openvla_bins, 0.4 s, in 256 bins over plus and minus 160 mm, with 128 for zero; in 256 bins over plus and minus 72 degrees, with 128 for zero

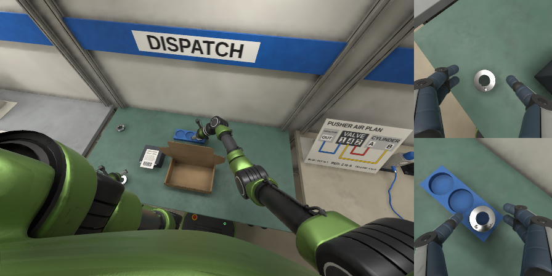R -50 -32 995, -24 -1 97, 81 -54 20, 72, tips 0 -45 146, 12 44 146, -12 44 147. L -503 212 837, -38 8 92, 81 -45 37, 84, tips 0 51 145, 12 -50 147, -12 -50 147. Base. Camera 1779, 0 -50 -86

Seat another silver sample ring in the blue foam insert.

128 128 128 128 128 128 146 128 128 128 128 128 128 128 128 128 128 134 139 128 128 128 168 128 127 128 128 130 128 128 130 128 128 128 128
